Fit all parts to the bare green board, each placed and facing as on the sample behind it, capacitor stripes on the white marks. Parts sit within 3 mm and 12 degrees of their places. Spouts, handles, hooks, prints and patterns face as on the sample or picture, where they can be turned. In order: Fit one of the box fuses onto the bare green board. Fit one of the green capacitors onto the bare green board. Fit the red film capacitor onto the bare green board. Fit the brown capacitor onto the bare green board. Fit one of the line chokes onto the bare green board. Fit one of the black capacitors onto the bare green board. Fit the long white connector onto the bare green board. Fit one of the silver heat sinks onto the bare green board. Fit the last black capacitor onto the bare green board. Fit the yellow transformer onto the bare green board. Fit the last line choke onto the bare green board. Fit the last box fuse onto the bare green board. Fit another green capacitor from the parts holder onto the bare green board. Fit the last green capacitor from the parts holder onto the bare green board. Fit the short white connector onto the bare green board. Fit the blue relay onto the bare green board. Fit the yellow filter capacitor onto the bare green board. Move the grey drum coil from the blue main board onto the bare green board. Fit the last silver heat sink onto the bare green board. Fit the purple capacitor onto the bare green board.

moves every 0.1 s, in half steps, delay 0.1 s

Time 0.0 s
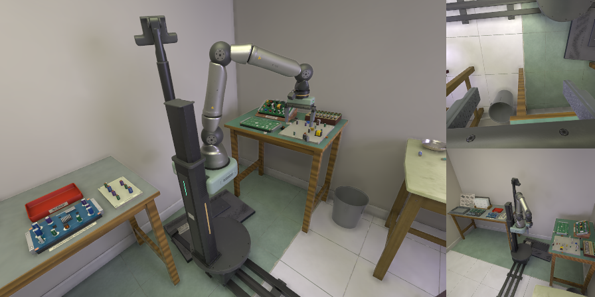C528 R583590475500600500425500566110e496506482

hold
B500496500
B500485500
B500470500
B500456500
B500448500
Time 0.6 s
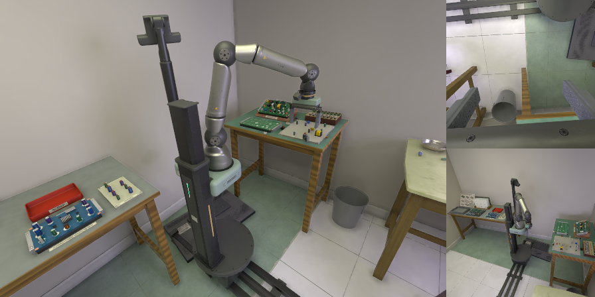C528 R590590469500600500425500566110e501506477

B500443500
B500444500
B500449501
B500458501
B500469500
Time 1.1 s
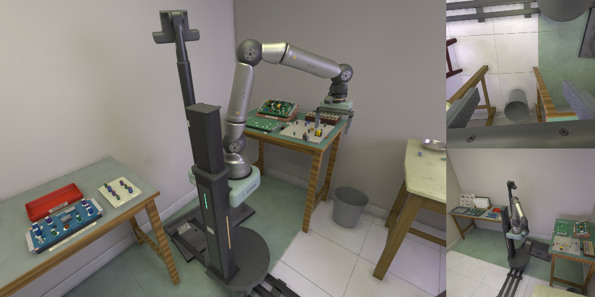C528 R612590449500600500425500566110e524506457

B500484500
hold
hold
hold
hold
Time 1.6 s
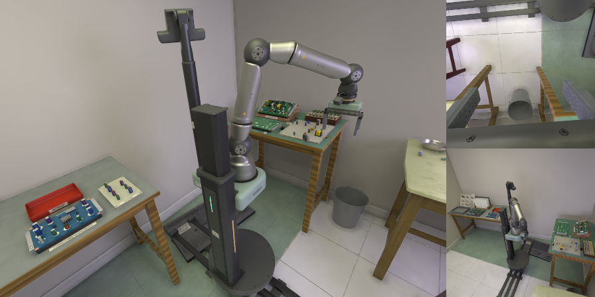C528 R617590446500600500425500566110e530506452

hold
R498498512
R493494527502498498500
R482490560505496497500
R474488591505496495500
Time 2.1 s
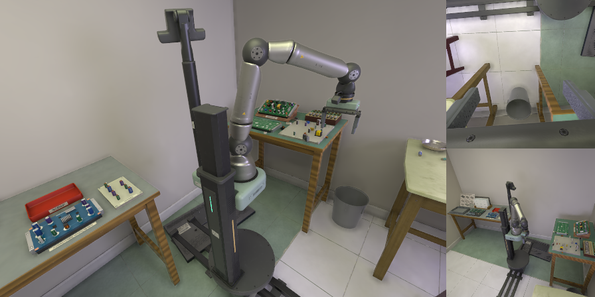C528 R616589450501600501425500566110e529506452

R470486610505494495500
R469484616507492495500
R469484618507494493500
R468486620507494493500
R468490620509492496500
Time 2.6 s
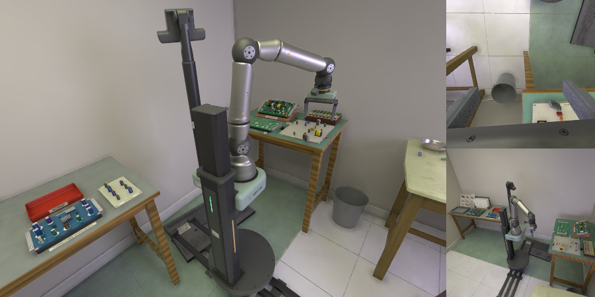C528 R607585481506600507421501561110e519505455

R468494620509492496500
R469498618509494496500
R469500618509494496500
R469504618509494496500
R468506620507492495500
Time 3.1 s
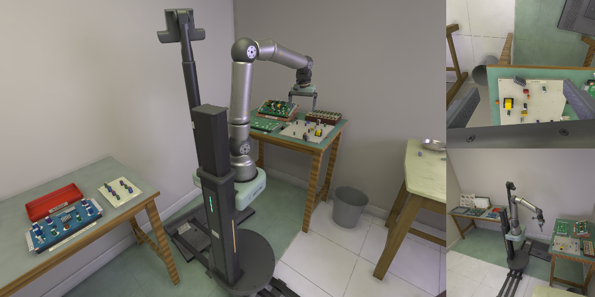C528 R598584515510598515417500556110e518505457

R468508620507492495500
R469508618509494496500
R469508618509494494500
R468510620509492494500
R468512620509492496500
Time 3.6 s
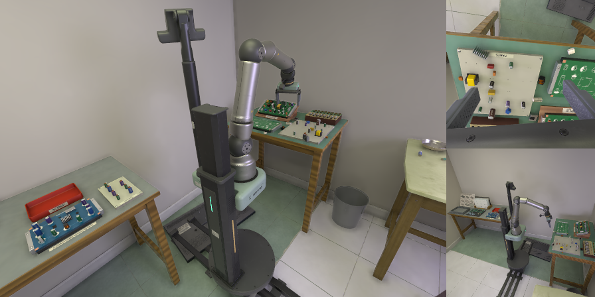C528 R589586549514596523414501550110e526506465

R467510618509494496500
R467510618509494496500
R469510618509494496500
R472508613509494496500
R472506601509494498500e526528556
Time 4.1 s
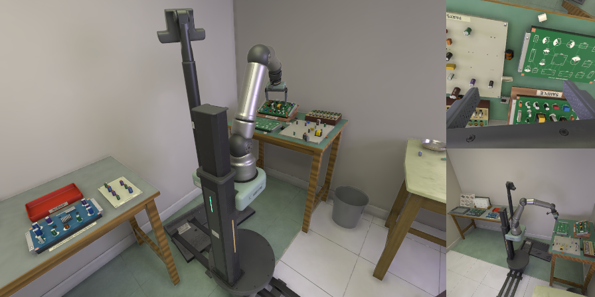C528 R581589582516594531411500545110e536512481

R481504568507496497500e519522538
R493504535504498499500
R495500513
R499500504
hold
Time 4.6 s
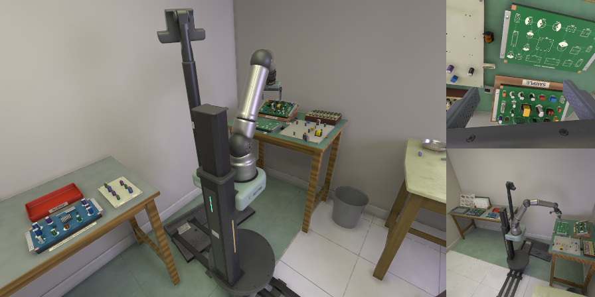C528 R577590595516592535409500542110e540517490

hold
R507500495500504500500
R516500491498510500500
R537500479496522501500
R558500466493536505500
R576500456493548507500
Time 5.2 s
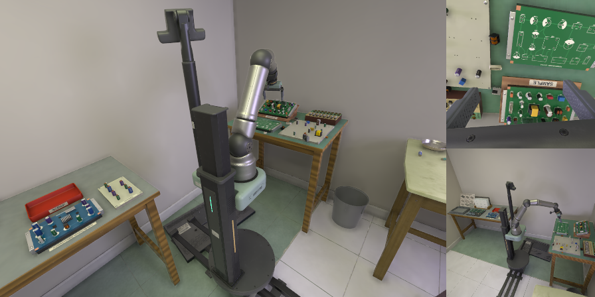C528 R581590593519593532414500551110e540517490

R585502450492556509460
R588510448492558509460
R590522448492558511460
R590538448492558511460
R590552446494556511465
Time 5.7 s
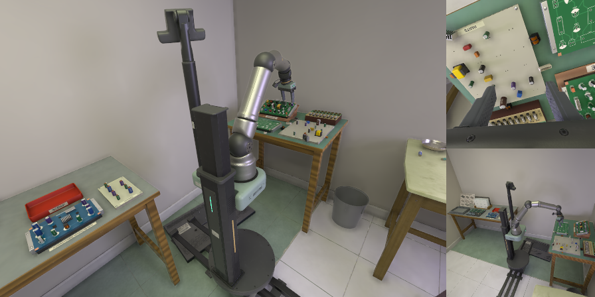C528 R604592579523596514451499587065e546521494

R588564448498556512500
R588574448498558512500
R588582448498558512500
R588586448500556510500
R590586448502556511500
